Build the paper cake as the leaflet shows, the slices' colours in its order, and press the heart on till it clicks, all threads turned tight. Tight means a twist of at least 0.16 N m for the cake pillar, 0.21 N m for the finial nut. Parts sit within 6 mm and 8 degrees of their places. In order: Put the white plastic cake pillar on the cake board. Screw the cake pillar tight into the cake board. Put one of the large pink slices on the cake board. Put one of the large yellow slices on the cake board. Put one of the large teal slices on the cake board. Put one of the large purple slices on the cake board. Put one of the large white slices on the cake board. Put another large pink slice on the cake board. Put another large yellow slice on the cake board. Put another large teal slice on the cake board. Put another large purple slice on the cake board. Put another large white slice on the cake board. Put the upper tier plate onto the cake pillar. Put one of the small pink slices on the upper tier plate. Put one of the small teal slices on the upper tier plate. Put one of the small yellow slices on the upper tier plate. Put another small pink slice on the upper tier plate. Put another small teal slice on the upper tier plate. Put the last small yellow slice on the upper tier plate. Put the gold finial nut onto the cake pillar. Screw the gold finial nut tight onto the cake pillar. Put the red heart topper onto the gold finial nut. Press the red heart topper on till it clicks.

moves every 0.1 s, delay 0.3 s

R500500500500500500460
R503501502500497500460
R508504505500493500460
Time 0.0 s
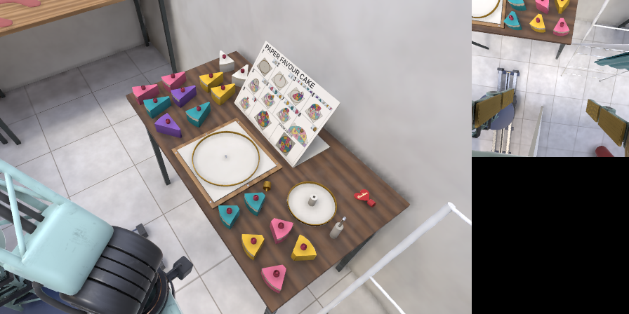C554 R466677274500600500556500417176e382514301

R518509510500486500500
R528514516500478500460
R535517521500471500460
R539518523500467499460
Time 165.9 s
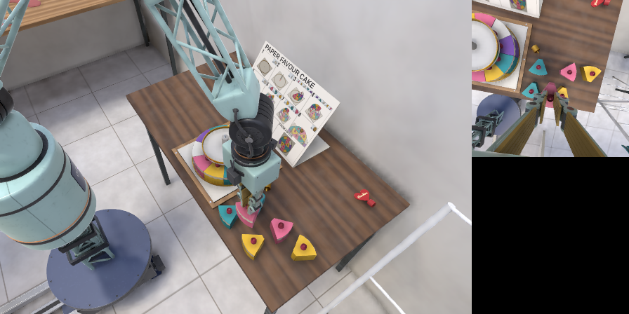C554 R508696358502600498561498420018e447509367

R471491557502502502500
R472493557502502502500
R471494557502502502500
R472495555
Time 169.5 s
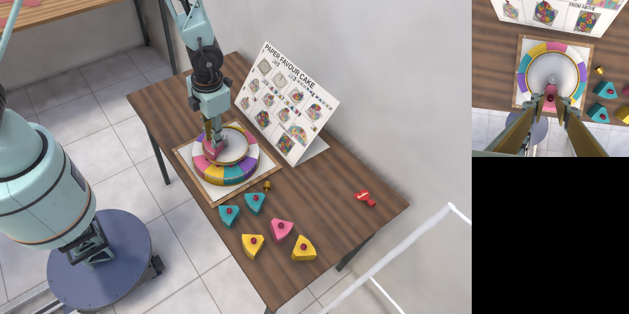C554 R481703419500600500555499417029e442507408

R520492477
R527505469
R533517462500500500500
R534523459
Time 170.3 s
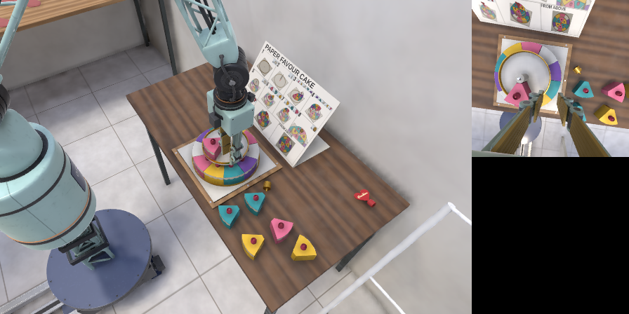C554 R500704397498600501556502417038e452513391

R527520468
R522516475
R515511483
R509507489
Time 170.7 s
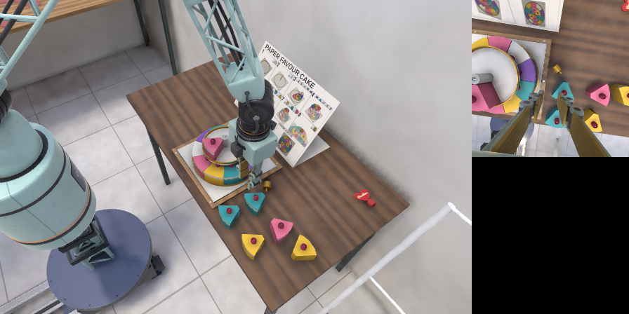C554 R514714381498600501556502417038e463524380

hold
R501501499
hold
R500500500
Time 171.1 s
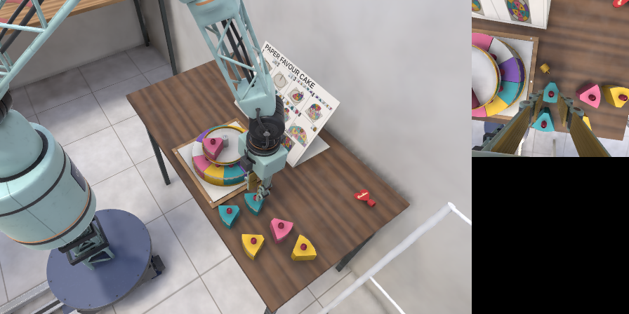C554 R518717376499600501556501417038e466527377

R500501500
R500506500
R500512500
R500518500
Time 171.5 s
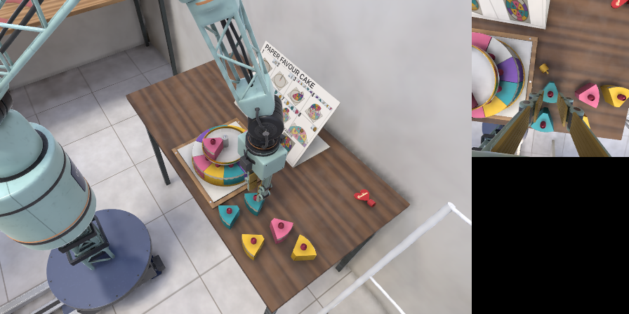C554 R518717376500600500556500417038e466527377

R501519500
R500515500
R500509500
hold
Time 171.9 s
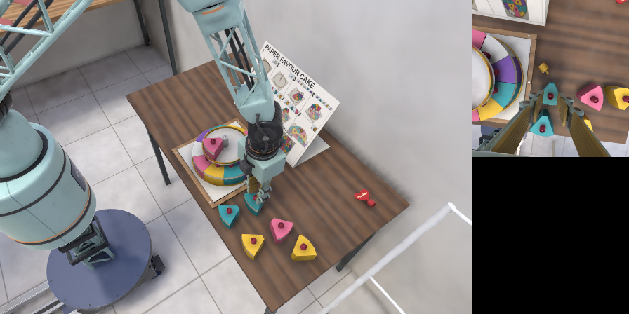C554 R518724376499600500556500417038e469532377

R500501500
hold
R500500500500500499477
hold
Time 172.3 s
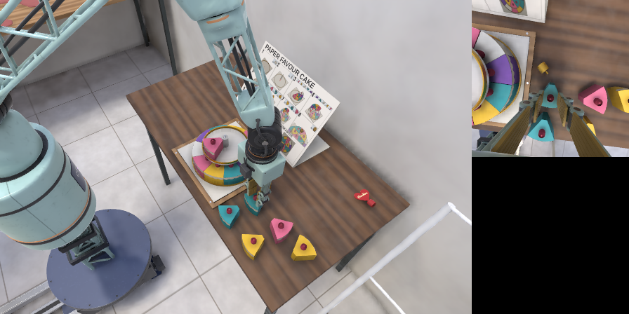C554 R518726376500600500556500417038e471534377

hold
hold
R500500500500500501494
hold
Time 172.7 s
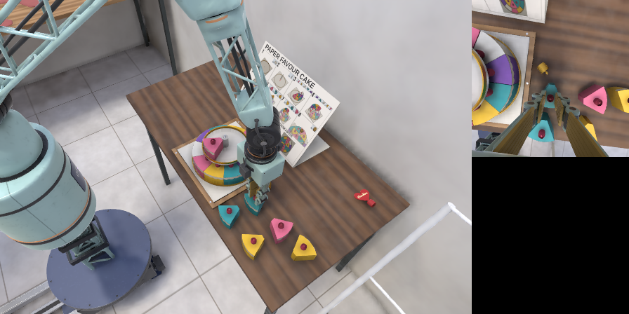C554 R518726376501600500556500417018e471533377

hold
hold
R499493501500499499500
R498485503500497500500
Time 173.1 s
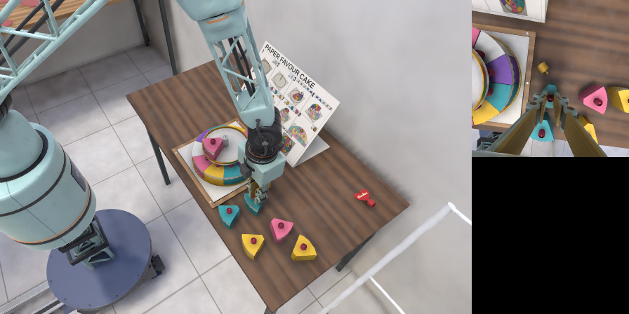C554 R518726376500600500556500417018e471534377

R493472509500492500500
R488464516500486500500
R481460525500479501500
R476462532500472501500
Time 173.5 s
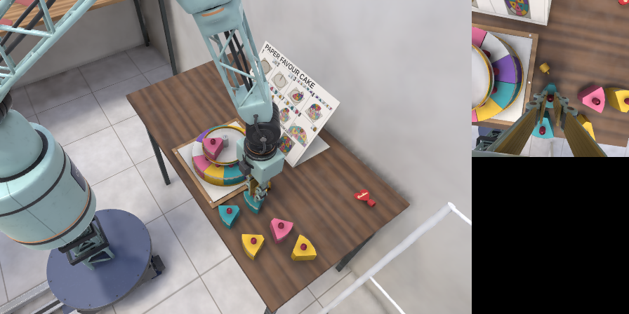C554 R517720377501600500560500420018e467528378

R473466537500468502500
R471466539500466502500
R472468539500467502500
R473470536500469502500
